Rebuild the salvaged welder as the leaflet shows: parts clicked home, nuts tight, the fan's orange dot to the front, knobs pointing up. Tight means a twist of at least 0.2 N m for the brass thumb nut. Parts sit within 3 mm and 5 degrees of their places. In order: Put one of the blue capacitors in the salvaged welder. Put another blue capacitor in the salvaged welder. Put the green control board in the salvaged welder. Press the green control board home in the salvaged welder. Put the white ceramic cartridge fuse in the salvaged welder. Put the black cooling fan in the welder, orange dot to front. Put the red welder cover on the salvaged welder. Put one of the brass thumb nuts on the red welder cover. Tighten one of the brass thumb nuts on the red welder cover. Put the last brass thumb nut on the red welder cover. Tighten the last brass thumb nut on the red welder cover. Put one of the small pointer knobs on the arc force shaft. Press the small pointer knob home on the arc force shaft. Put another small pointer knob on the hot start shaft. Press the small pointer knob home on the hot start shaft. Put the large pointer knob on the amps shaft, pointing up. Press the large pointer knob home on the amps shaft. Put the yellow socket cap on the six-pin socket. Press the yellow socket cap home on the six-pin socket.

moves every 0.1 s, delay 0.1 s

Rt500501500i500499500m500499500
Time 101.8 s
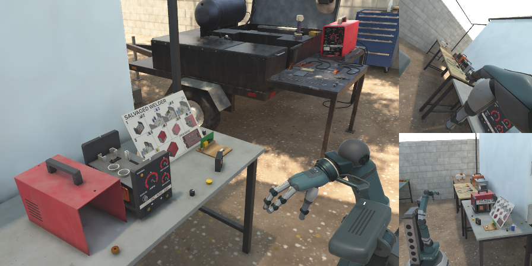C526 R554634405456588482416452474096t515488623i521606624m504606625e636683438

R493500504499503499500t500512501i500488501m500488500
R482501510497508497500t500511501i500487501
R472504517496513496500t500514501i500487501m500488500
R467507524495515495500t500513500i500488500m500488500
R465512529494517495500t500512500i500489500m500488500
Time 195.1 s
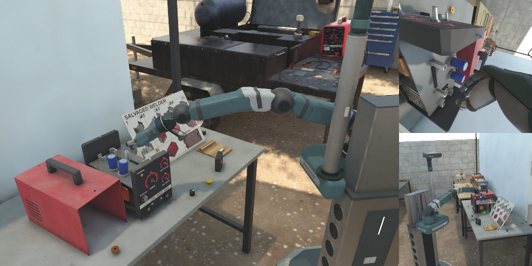C526 R434641515437552557438510422017t515531625i521563626m504562625e571598509

R500496500494503500500t500494500i500507500m500507500
R500491500488507500500
R500486501483510500500
R500483501480511500500
R500485500479512500500
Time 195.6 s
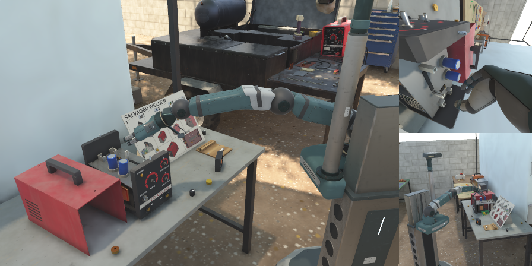C526 R434637515443563553429495429029t515525625i521569626m504569625e571598510

R499487500480512499500
R499489501480512499500
R500491502480512500500
R500494502480512500500
R500496501480512500500
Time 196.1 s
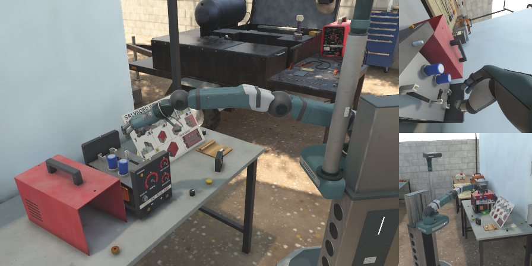C526 R434632515454581537416473453030t515525625i521569626m504569625e570602511

R500501502480512500500
R500503502480512500500
R501505502480512500500
R500508501480512500500
R500509501481512501500
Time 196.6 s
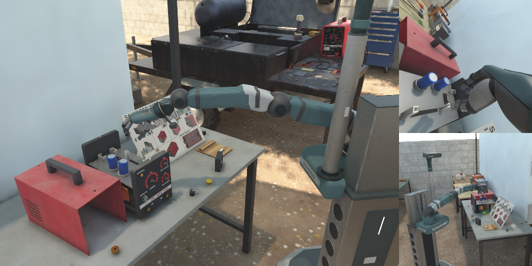C526 R434634515460590514409462485030t515525625i521569626m504569625e570603512

R501508502483511501500
R501506502486509500500
R501505501489506500500
R500503500494504500500
hold
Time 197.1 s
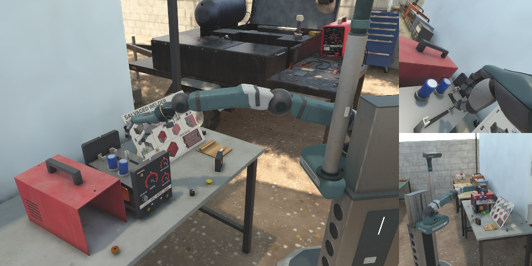C526 R434637514460592497409461510030t515525625i521569626m504569625e570600513

hold
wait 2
Rt515507500i500510501m500505502
Rt540524492i502535497m500523504
Rt550544476i504561482m500557496
Rt536558461i505559474m500571480
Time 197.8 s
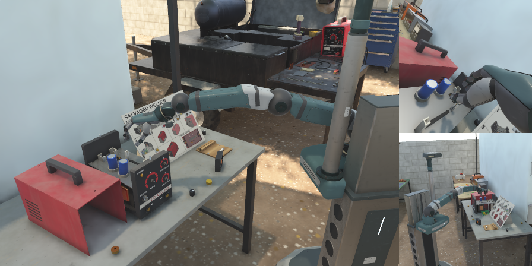C526 R435637514460592496409461511036t543537623i522592626m504584629e570601513

Rt503560455i503538476m501552479
Rt489539470i502516486
Rt490515488i500502498m500510491
Rt497499502i497493507m500498501
Rt497486510i491462525m499462517
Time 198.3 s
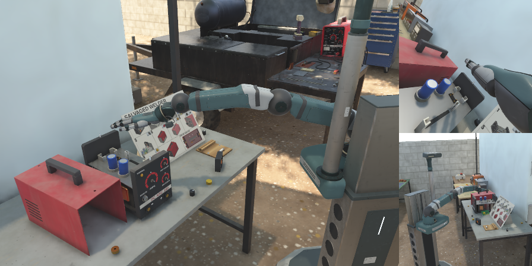C526 R435637514460592496409461511028t560601575i527642600m505647608e570601513

Rt488472513i490431527m500413505
Rt476461508i494424516m502406469
Rt467456498i499443502m502438450
Rt474468493
Rt486483494
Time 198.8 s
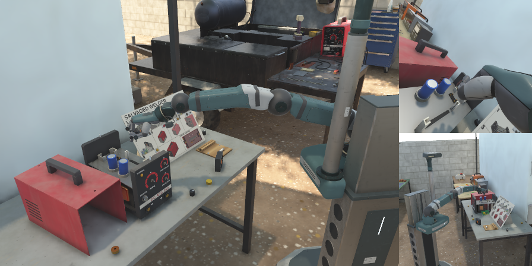C526 R435637514460592496409461511000t532556586i517554626m506545582e570601513

Rt493496494i500497499
R500500500t497498498i500497499
R500502501t498498499
R500505501i500499500
R500506501i500499500
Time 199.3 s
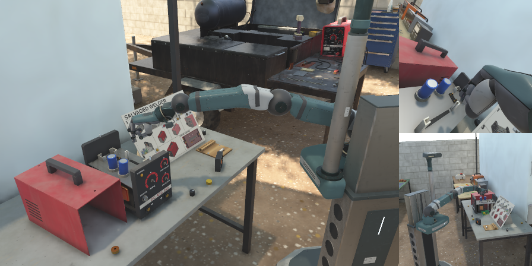C526 R434638515460592496409461511000t521544581i517549625m506544575e570601514

R500506500
R500505500
R500505500
R500505500
R500506500
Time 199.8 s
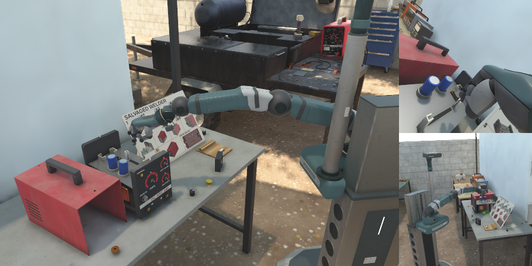C526 R434641515460592496409461511000t521544581i517548625m506544575e570601514

R500506500
R501506500
R501505500
R500505500
R500505500
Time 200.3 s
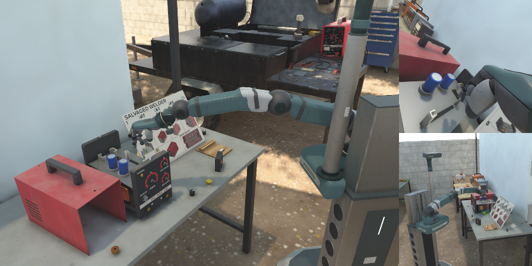C526 R434644515460592496409461511000t521544581i517548625m506544575e570602514

R500505500
R501505500
R501506500
R500505500
R500505500
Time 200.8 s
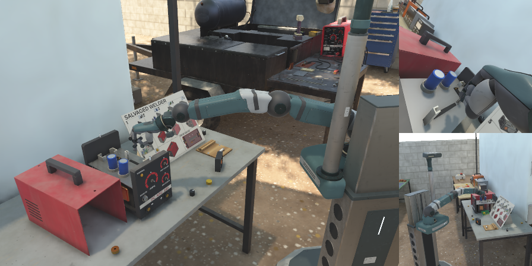C526 R434647515460592496409461511000t521544581i517548625m506544575e570602514

R500506500
R500506500
R500505500
R501501500
R501497500
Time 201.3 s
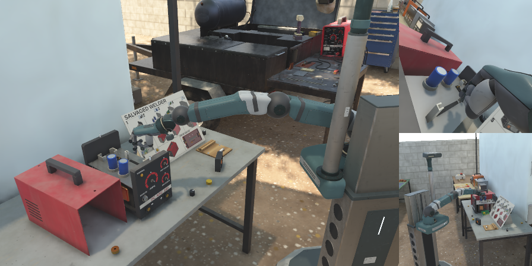C526 R434650515460592496409461511000t521544581i517548625m506544575e569603514

R500494500
R500494500
R500494500
R501493500
R500493500
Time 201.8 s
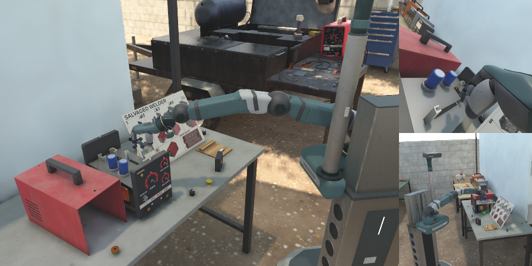C526 R434647515460592496409461511000t521544581i517548625m506544575e570603514

R500494500
R500494500
R501493500
R501493500
R500494500
